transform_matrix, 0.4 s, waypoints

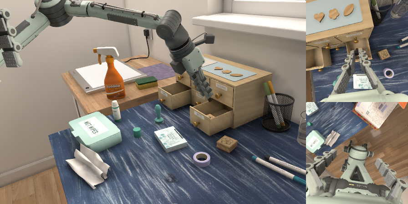R 401 68 354, 0 0 -100, 0 -100 0, 116. L 650 544 134, 32 33 -88, 71 -70 0, 12. Camera 722 -155 452, -30 85 -44, 95 28 -10
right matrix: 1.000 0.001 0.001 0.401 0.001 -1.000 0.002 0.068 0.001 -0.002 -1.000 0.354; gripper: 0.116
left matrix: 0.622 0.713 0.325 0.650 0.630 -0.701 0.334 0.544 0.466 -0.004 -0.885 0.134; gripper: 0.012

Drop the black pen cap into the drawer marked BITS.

right matrix: 1.000 0.001 0.000 0.401 0.001 -1.000 0.002 0.068 0.000 -0.002 -1.000 0.354
left matrix: 0.612 0.719 0.329 0.666 0.634 -0.695 0.339 0.555 0.473 0.001 -0.881 0.097; gripper: 0.009
